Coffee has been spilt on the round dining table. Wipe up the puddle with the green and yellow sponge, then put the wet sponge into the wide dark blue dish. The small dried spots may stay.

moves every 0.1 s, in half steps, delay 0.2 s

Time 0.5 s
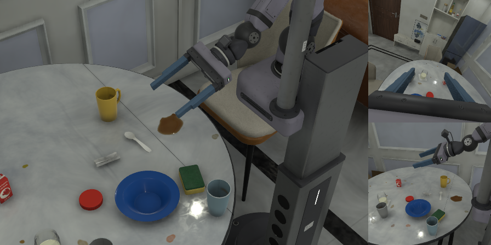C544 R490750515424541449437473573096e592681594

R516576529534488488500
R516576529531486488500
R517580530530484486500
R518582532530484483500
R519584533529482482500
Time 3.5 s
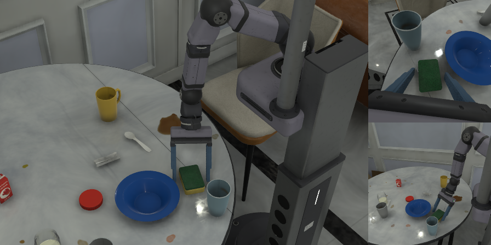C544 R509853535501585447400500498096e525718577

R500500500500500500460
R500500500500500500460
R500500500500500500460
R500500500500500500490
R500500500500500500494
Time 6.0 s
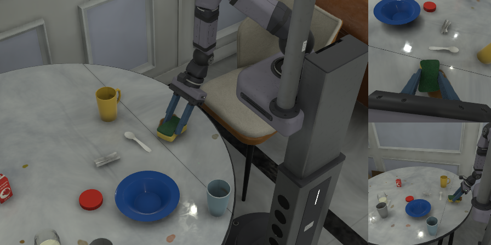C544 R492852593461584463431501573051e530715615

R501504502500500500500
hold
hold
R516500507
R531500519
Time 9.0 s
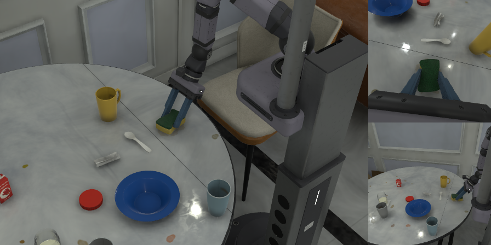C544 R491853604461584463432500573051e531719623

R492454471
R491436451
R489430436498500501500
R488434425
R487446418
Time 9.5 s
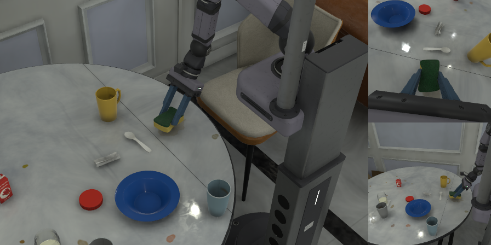C544 R489843596461584464432500573051e534711616

R484460410
R481474404498500501500
R483488400
R484496402497500503500
R482498401
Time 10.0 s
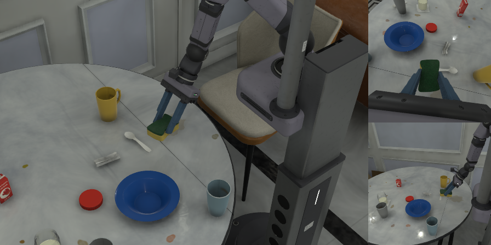C544 R484831569460584463432500573051e538700594

R482500401
R480500400498498501500
R483500400
R483502400498500501500
R482504401
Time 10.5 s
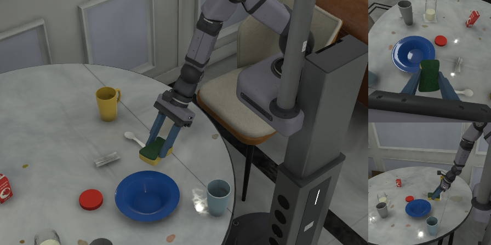C544 R479831541459583462432500573051e538702577

R483514403498500504500
R484524410
R487530430
R492530455
R495518478
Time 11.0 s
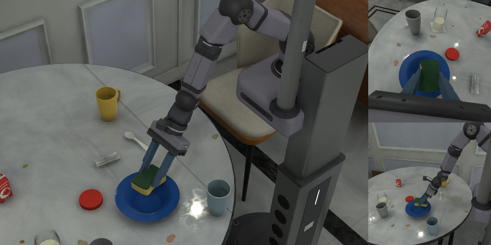C544 R475836516458582461432499573051e536710562

hold
R500500500
hold
R500504500
R498522501
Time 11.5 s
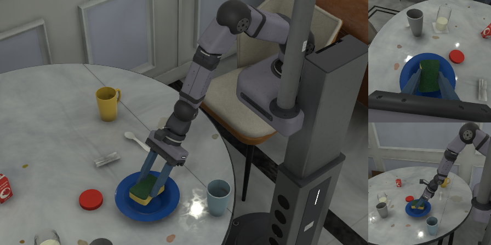C544 R474838514458582461432500573051e535713560

R498540501
R497546500
R499538498
R500522500
hold
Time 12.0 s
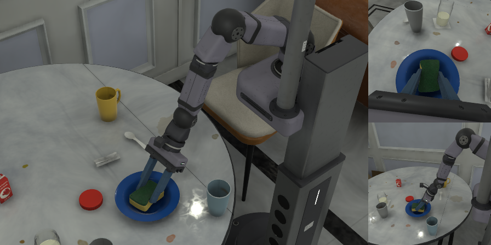C544 R474847513458582461432500573051e532720558

hold
R500500500500500500534
hold
hold
hold
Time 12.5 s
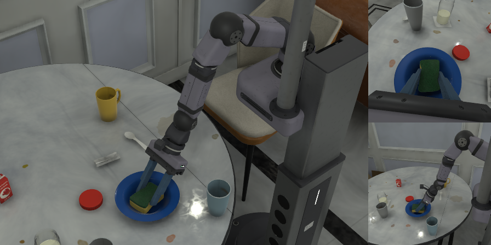C544 R474848513458582461432500573084e531721557

R500496500
R501480502
R503460503
R508436506
R514420511
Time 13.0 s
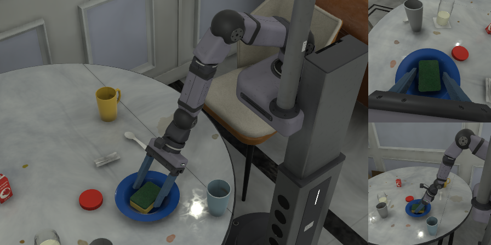C544 R474844514457582461432500573085e533717558

R521414519
R526420525
R525436524
R521454519
R512478508
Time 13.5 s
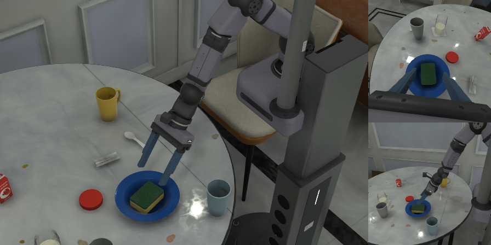C544 R480822519457581461432499573085e545700567

R504494502
hold
hold
hold
hold
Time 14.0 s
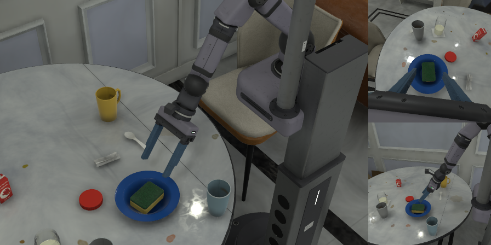C544 R481819520457582461432500573085e547697568

hold
hold
hold
hold
hold
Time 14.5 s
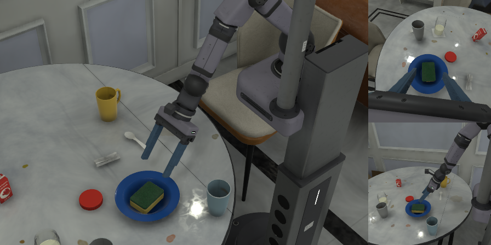C544 R481819520458582461432500573085e547697568

hold
hold
hold
hold
hold
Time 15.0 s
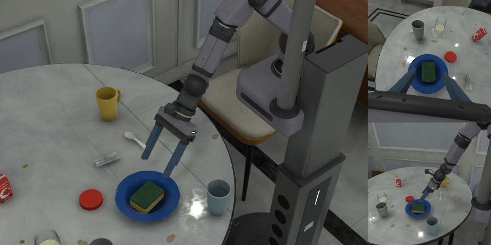C544 R481819520458582461432500573085e547697568

hold
hold
hold
hold
hold
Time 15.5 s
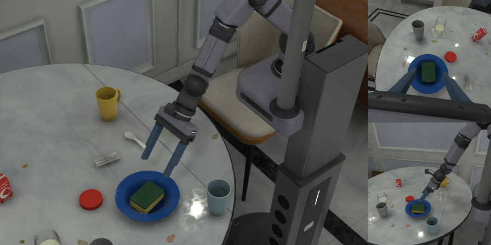C544 R481819520458582461432500573085e547697568

done
